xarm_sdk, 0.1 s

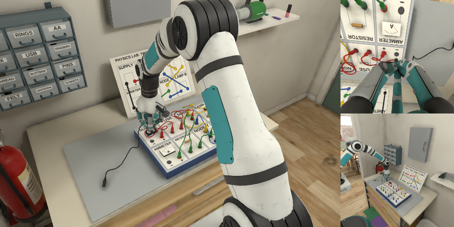R 634 -70 146, -1 1 -100, 73 69 0, 2, tips 0 -7 146, 12 -4 149, 7 8 148, -5 8 147, -12 -3 148. Base. Camera -35 255 811, 66 -41 -63, -52 -85 1
arm.set_servo_cartesian([633.9, -70.2, 146.5, -180.0, -0.5, 133.3])
arm.set_gripper_position(13)
arm.move_thumb(0.0, -7.3, 146.2)
arm.move_index(12.1, -4.0, 148.5)
arm.move_middle(6.9, 8.3, 147.6)
arm.move_ring(-4.8, 8.3, 147.1)
arm.move_little(-11.8, -3.4, 148.0)
base.move(0.0, 0.0, 0.0)

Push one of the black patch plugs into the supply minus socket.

arm.set_servo_cartesian([634.4, -71.2, 130.4, -180.2, -0.2, 133.6])
arm.set_gripper_position(0)
arm.move_thumb(0.0, -5.7, 145.5)
arm.move_index(6.2, -1.4, 145.3)
arm.move_middle(4.1, 4.3, 144.6)
arm.move_ring(-3.7, 5.0, 145.8)
arm.move_little(-5.6, -1.8, 144.7)
